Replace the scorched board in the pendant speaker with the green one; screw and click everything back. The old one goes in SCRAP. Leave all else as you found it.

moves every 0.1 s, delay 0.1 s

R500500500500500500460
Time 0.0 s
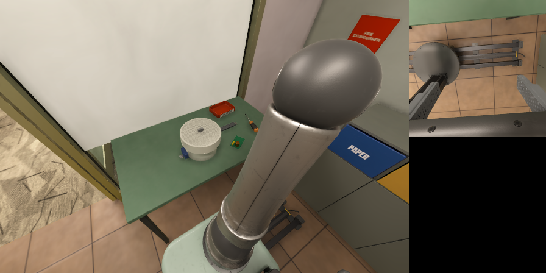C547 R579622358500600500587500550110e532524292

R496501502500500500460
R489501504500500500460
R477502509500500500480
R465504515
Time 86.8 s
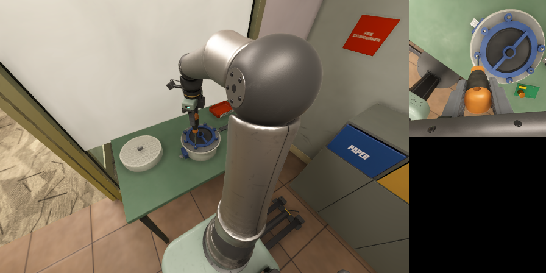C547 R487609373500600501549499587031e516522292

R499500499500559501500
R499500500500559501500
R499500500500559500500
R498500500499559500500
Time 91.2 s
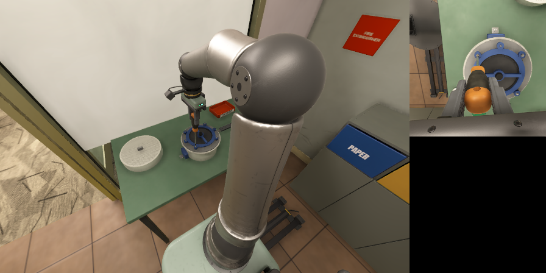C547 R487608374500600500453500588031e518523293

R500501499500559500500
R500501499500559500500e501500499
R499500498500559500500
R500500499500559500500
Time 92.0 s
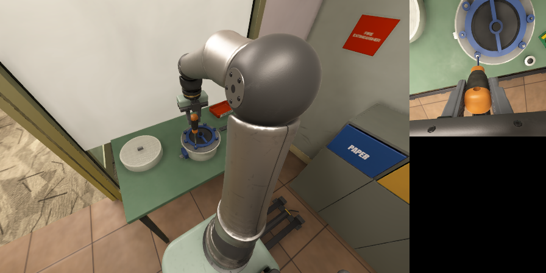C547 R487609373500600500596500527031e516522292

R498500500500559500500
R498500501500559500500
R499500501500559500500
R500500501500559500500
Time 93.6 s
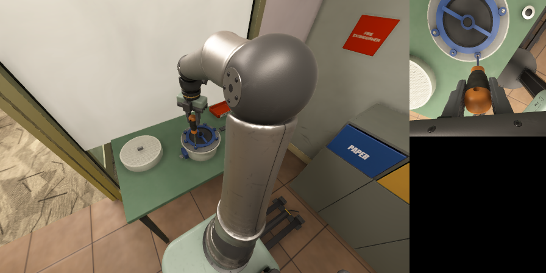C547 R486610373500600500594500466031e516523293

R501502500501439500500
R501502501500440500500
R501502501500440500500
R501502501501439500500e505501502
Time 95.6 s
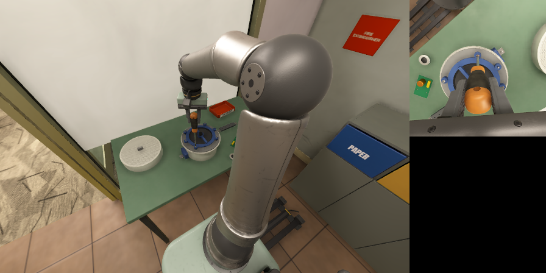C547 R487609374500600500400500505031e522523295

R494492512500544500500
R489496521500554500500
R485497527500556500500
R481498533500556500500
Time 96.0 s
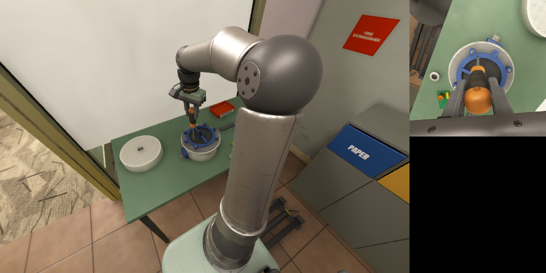C547 R483605381500600500424500566031e521526303

R480499535500556500500
R480499533501556500500e491515534
R482499530501557500500
R486499523500557500500
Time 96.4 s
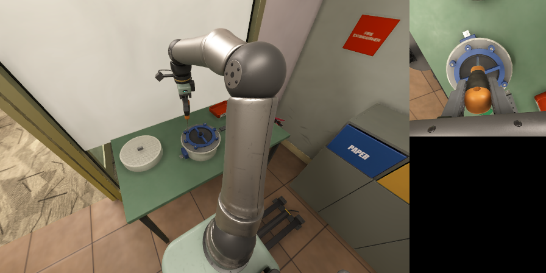C547 R475604394500600500488500599031e518531315

R490499514500556501500
R495499506501557500500
R498500501500556500500
R498500500500556500500
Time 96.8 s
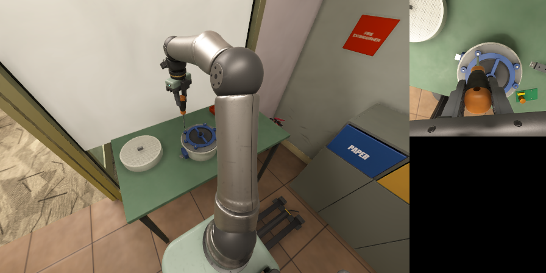C547 R471604401500600500568500573031e512534321

R500500500500556500500
R499501500500556500500
R499502500500557500500
R499502500500557500500
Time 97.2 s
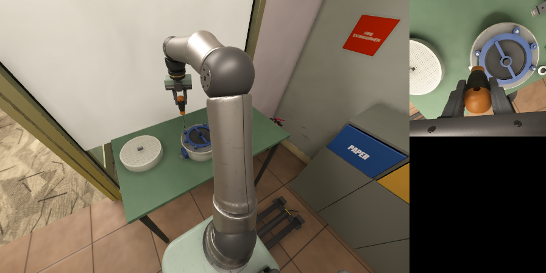C547 R470604401500600500600500497031e508533320

R499502500500556501500e495500498
R499502501501556500500
R500502502500556500500
R499503501500556500500
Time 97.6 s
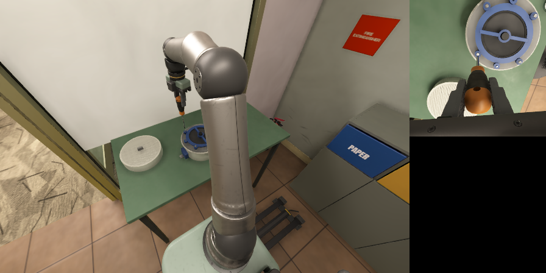C547 R470605401500600500563500422031e504533318

R500504501500556500500
R500507501500556500500
R500510501500557500500
R501508501500556500500
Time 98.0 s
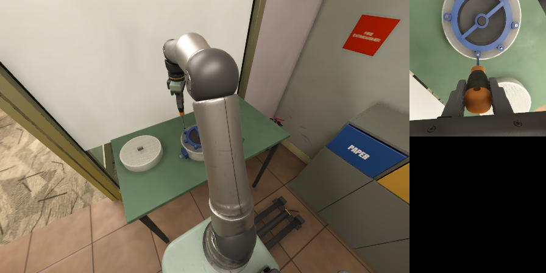C547 R470608402500600500472500404031e499534318

R501504500500552500500e496500499
R501504500500533500500
R500506500500507500500
R499504500500478500500
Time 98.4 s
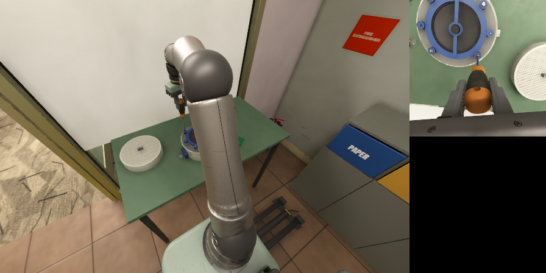C547 R470611402500600500422500437031e498534318

R499503499500454500500
R499503499500444500500
R500503499500442500500
R500503499500442500500
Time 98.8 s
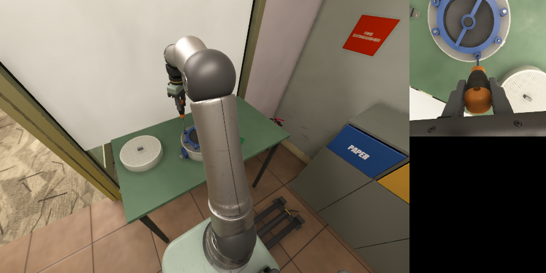C547 R470611402500600500477500403031e501534318

R500503500500442500500
R500503500500442500500
R501503500500442500500
R501503499500442500500e512501504
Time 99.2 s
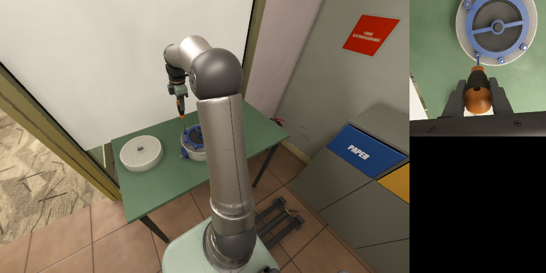C547 R470611401500600500559500420031e504534319

R501502499500442500500
R501502500500442500500
R501502500500442500500
R501502501500442500500
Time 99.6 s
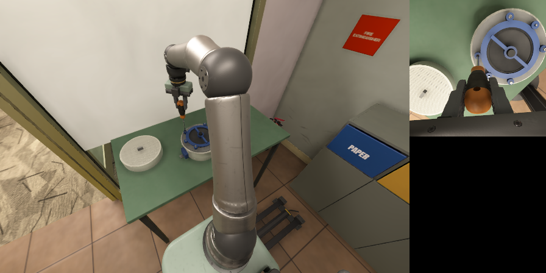C547 R470611401500600500600500493031e509534321

R501502501500442500500
R501502501500442500500e513502506
R501502501501442500500
R501502501500442500500
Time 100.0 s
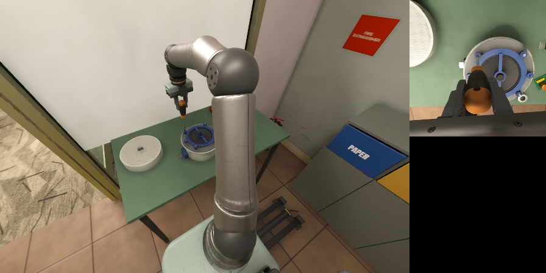C547 R471611401500600500570500571031e514535323

R500502501500442500500
R500502502500442500500
R500502502500442500500
R500502502500442500500e515506508
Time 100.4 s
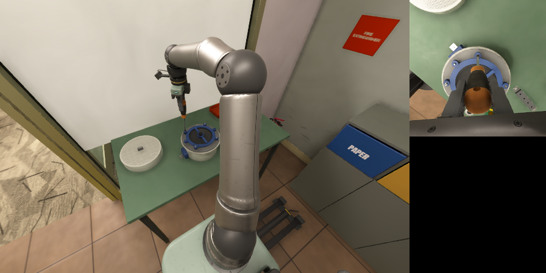C547 R471611401500600500491500600031e517537326

R500502501500442501500
R500502501500442501500
R499502501500442500500
R499502501500442500500
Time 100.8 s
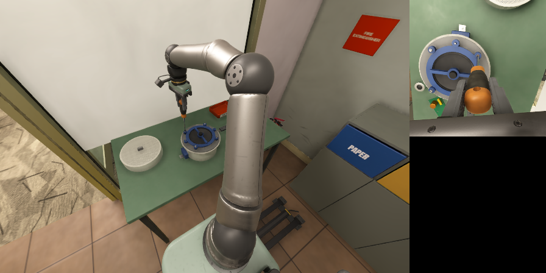C547 R471611402500600500425500566031e522539328

R499502501500446501500
R500502501500466501500
hold
hold
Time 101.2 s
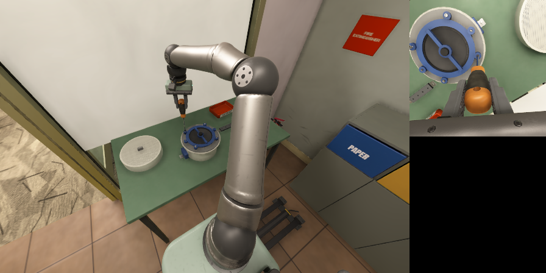C547 R471611402500600500400500500031e526542331

R500502500500499500500
hold
R500501500500503500500
R500496500500524500500e497498497
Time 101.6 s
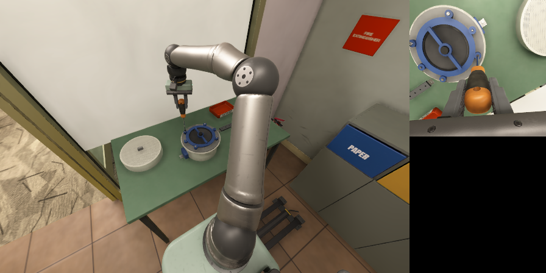C547 R471611402500600500400500499031e526541331

R501492500500547500500
R501493499500557500500
R501498499500559500500
R501502500500559500500
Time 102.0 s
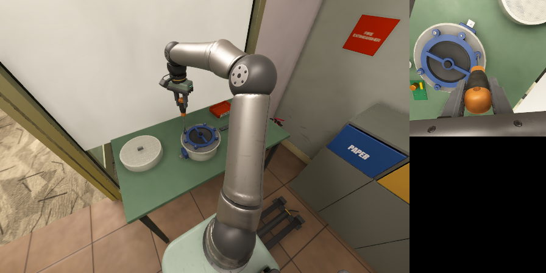C547 R471608402500600500416500555031e523539329

R501502499500559500500
R500502499500559500500
R499501499500558500500
R499500499500558500500e491496494
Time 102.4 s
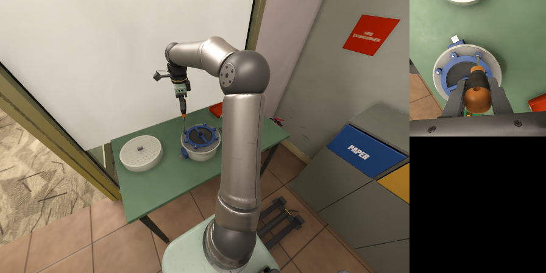C547 R471609401500600500491500600031e517536325

R500500498500559500500
R500500499500559500500
R499500499500559500500
R499500499500559500500
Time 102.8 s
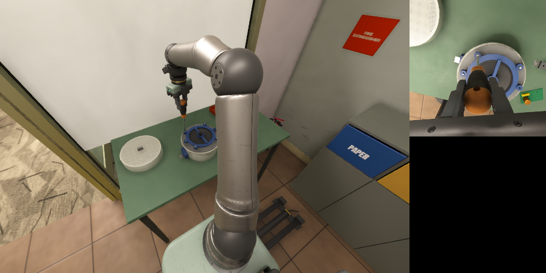C547 R471610401500600500572500570031e513535322

R499500500500559500500
R498499501500559500500
R498499500500559500500e493500498
R499500500500558500500
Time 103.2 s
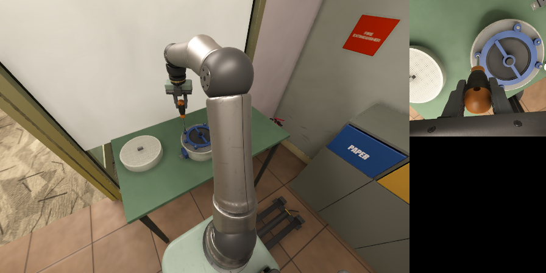C547 R470610401500600500599500487031e508534320

R500500501500558500500
R499500501500559500500
R500500501500559500500
R500503502501559500500
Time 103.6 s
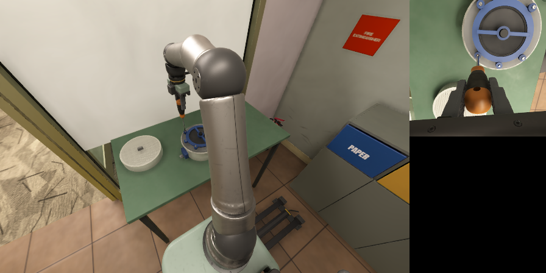C547 R470610401500600499542499409031e503534319

R500505501501551500500
R500504500500509500500
R500502499500465500500
R500502499500444500500
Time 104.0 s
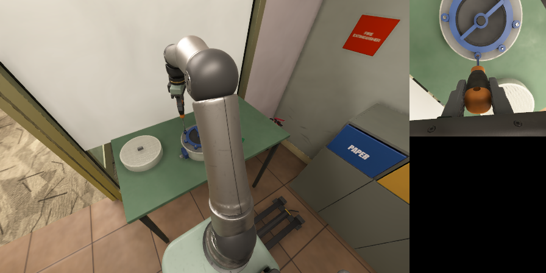C547 R470611402500600500505500400031e502534319

R500502499500440500500e513500505
R501502500500440500500
R501502500500439500500
R501502499500439500500
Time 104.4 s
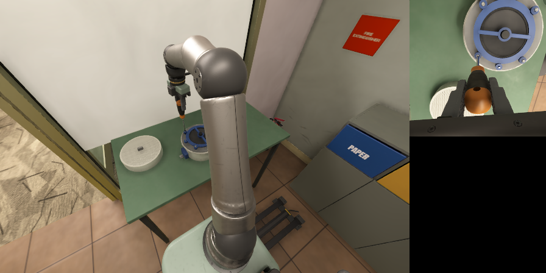C547 R470611401500600500573500431031e506534320

R501502500500440500500
R501502500500440500500
R501503500500439500500
R501503501500439500500
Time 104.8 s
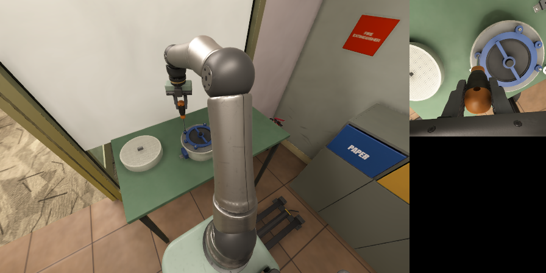C547 R470611401500600500599500514031e509534321

R501503501500440500500e514504507
R501503501500440500500
R501503501500439500500
R501503502500439500500
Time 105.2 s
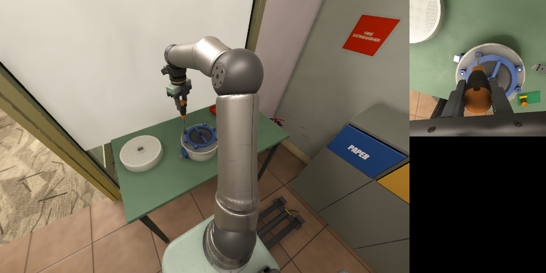C547 R471610401500600500541500591031e515536324

R500503502500439500500
R500503502500440500500
R500503501500440500500e515507509
R500503501500439501500
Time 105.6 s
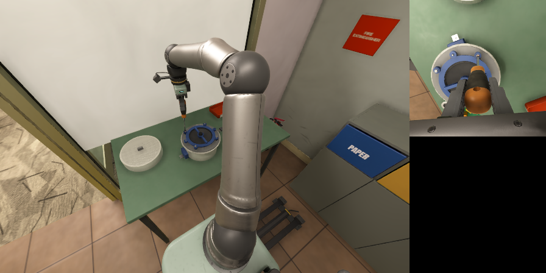C547 R471610402501600500464500593031e519537326

R500503501500439501500
R499503501500440500500
R499503501500444500500
R500503501500464501500
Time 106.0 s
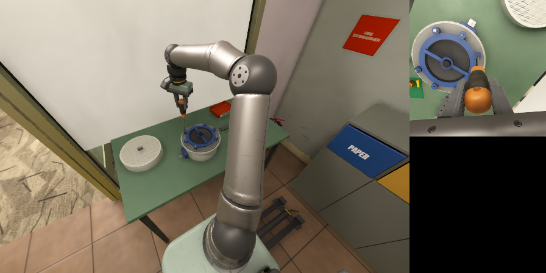C547 R471610402501600500402501520031e526541331

hold
R499503501500497500500
hold
R500503500
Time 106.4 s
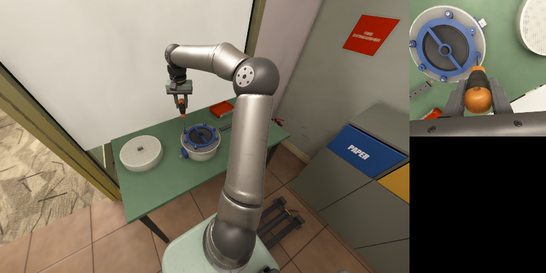C547 R471610402500600500400500499031e526542332

R500502500500503501500
R500496500500524501500
R501492500500546500500e492492492
R501493499500556500500e490492491
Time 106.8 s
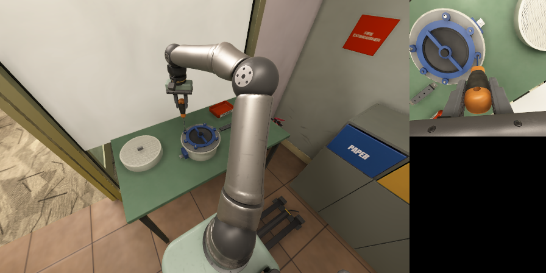C547 R471609402500600500403500525031e525540330

R501499499500559500500e488492491
R500502499500559500500
R500501499500559500500
R500501499500559500500
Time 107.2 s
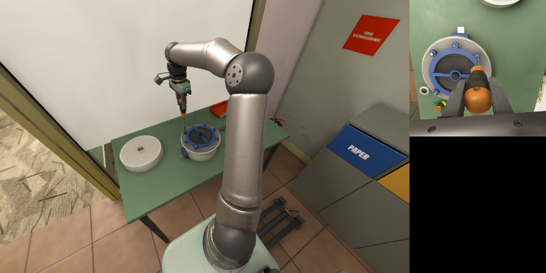C547 R471609402500600500448500586031e521537327

R500501499500558500500
R500501499500558500500
R500500499500559500500
R499500499500559500500e491498496
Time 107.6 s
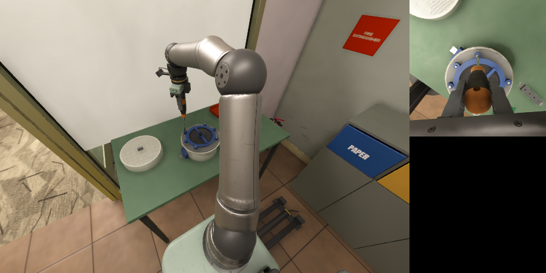C547 R471610401500600500545500589031e514535323

R499500499500559500500
R500500500500559500500
R498499499500559500500
R498500500500559500500
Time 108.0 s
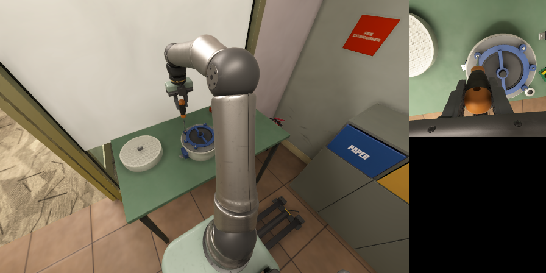C547 R471609401500600500598500521031e509534321

R499500501500558500500
R499500501500559501500
R500499500500559501500
R500499501500559500500e494500498
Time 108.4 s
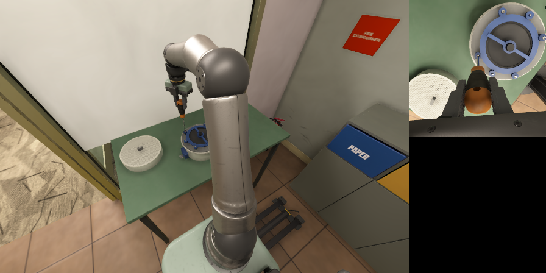C547 R470609401500600500577500436031e505533319

R500500501500559500500
R500504502500559500500
R499505501500551500500
R500504500500509500500
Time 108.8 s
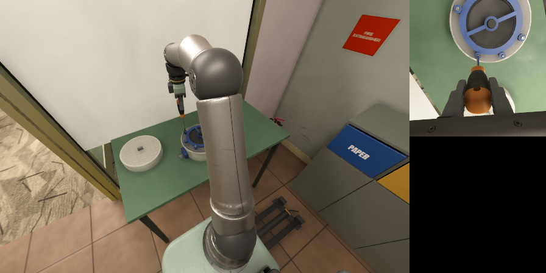C547 R470610402500600500500500400031e501534319

R500502499500465500500
R500502499500444500500
R500502499500440500500
R501502499500440500500e512500504
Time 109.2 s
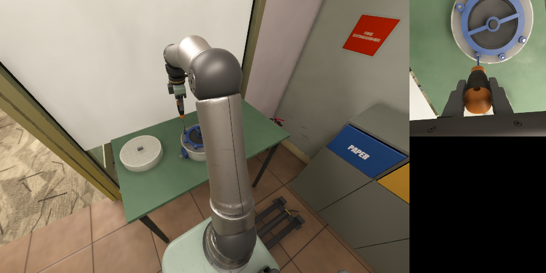C547 R470610401500600500547500412031e504534319

R501502500500440500500
R501502500500439500500
R501502500500439500500
R501502500500440500500
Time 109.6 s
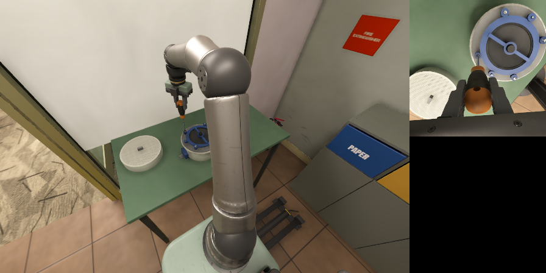C547 R470610401500600500595500470031e507534320

R501502500500440500500
R501502500500439500500e514503505
R501502501500440500500
R502502501500439500500
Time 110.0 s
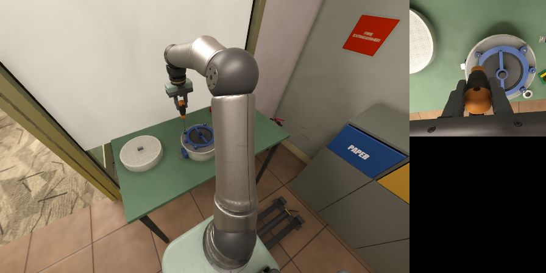C547 R471610401501600500583499556031e512535322

R501502501500439500500
R501503501500440500500
R500503502500440500500
R500503502500439500500e515506509
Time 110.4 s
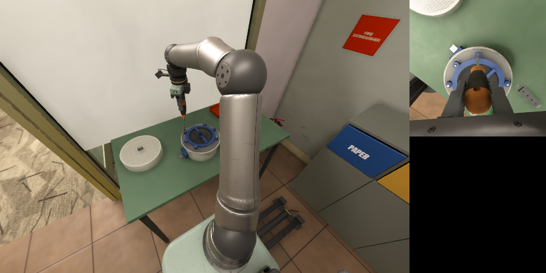C547 R471610401500600500508500600031e517536325

R500503502500439500500
R500503501500440501500
R500503501500440501500
R499503501500439500500
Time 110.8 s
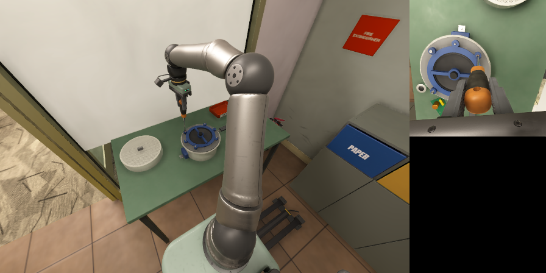C547 R471610402500600500420500560031e523539329

R499503501500444500500e515511511
R499503501500465501500
R500503501500486501500
hold
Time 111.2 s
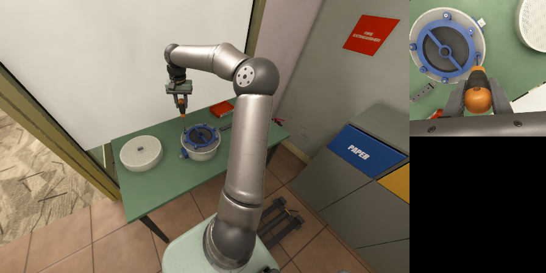C547 R471610402500600500400500500031e527542332

hold
R501496500500524501500
R501492500500549501500
R501493499500558500500
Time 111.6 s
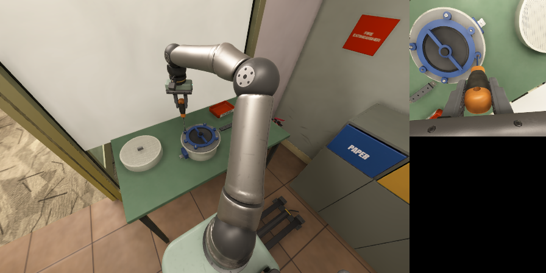C547 R471610402500600500401500514031e526541331

R501499499500559500500
R500502499500559500500
R500501499500559500500
R500501499500559500500e490495494
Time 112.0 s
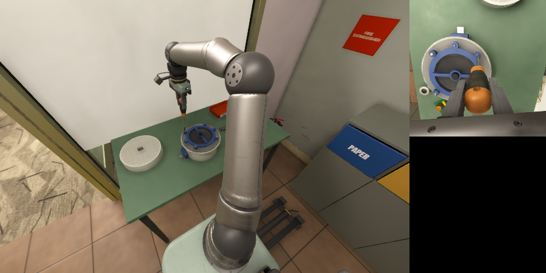C547 R471609402500600500449500586031e520537326

R500501499500559500500
R500500499500558500500
R499500498500558500500
R499500499500559500500
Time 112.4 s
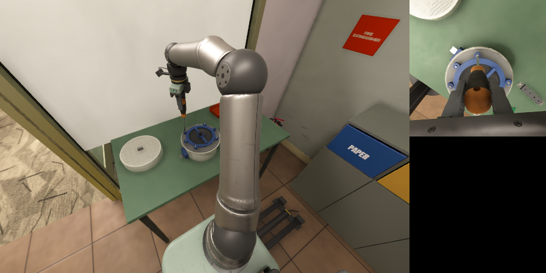C547 R471609401500600500545500589031e514535323

R499500500500559500500
R499500500500559500500
R499500499500559500500
R499500500500559501500e494499498
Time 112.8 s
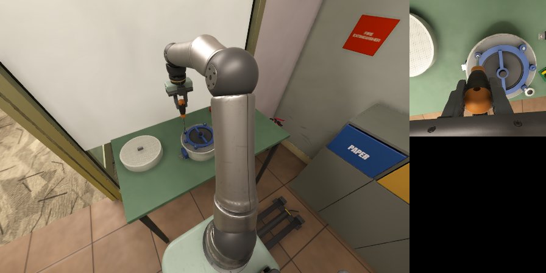C547 R470609401501600500598499521031e509534320

R499500501500559501500
R500500501500559500500
R499499500500559500500
R499499501500559500500
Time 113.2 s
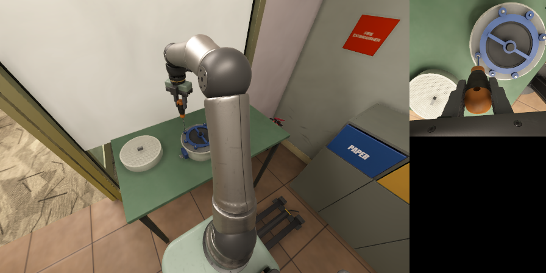C547 R470609401500600500584500446031e506534320

R500500502500558500500
R499503501500559500500
R500505500500551500500
R500504500500509500500
